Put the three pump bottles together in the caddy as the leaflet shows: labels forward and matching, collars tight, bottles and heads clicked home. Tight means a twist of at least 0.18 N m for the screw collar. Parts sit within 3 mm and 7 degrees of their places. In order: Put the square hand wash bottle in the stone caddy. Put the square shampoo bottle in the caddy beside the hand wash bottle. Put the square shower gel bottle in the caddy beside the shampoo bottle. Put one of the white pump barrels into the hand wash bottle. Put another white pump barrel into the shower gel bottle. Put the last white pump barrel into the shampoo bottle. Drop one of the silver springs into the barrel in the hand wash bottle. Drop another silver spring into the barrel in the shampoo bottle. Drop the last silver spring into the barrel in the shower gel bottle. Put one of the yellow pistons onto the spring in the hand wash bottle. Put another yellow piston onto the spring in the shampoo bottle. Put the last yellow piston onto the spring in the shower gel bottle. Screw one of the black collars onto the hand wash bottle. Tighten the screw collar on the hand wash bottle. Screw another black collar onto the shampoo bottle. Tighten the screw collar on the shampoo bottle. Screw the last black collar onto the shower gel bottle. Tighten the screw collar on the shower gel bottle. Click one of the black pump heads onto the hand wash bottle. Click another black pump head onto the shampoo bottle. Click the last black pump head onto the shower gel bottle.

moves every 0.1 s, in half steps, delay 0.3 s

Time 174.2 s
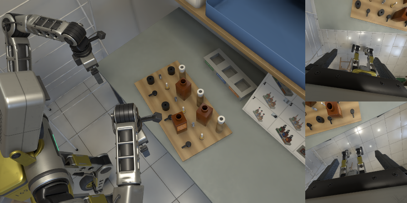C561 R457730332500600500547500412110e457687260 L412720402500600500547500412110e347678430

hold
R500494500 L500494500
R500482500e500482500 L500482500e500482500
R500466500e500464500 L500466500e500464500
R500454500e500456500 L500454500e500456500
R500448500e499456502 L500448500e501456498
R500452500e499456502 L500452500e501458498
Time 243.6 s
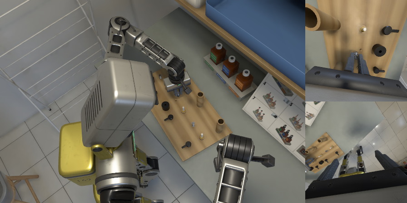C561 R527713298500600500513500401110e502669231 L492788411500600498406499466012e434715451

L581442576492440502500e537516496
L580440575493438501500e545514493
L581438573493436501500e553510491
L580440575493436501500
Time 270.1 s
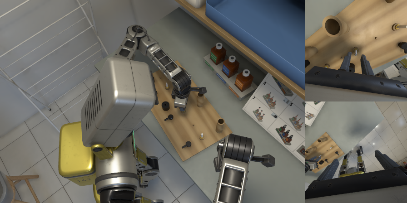C561 R527713298500600500513500401110e502669231 L496786391500600500473500404029e450725447

L499530502
L500518500
hold
hold
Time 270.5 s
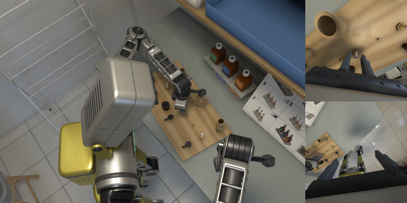C561 R527713298500600500513500401110e502669231 L496791391500600500473500404029e450727446

L500500500500500500471
hold
hold
hold
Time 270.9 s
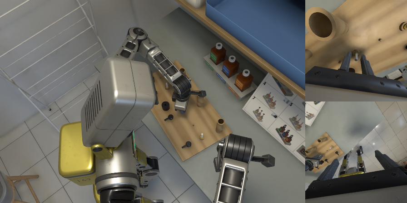C561 R527713298500600500513500401110e502669231 L496794391500600500473500404029e450728446

hold
hold
L502484501
L504466505500498500500
L512456520500490500500
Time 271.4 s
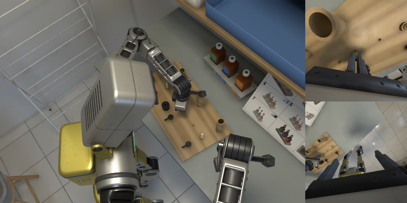C561 R527713298500600500513500401110e502669231 L496794391500600500473500404006e450728446

L521454540500482500500
L535450564500472500500
L548448582499464502500
L556448591499458502500
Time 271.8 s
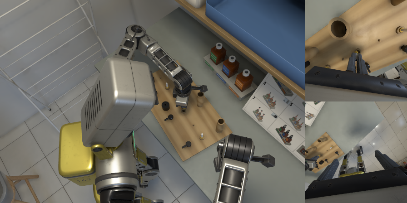C561 R527713298500600500513500401110e502669231 L498786395500600500478500403006e449725447

L562448597500456500500
L566452599501454498500e516482500
L570454597503454499500
L570454597502454501500
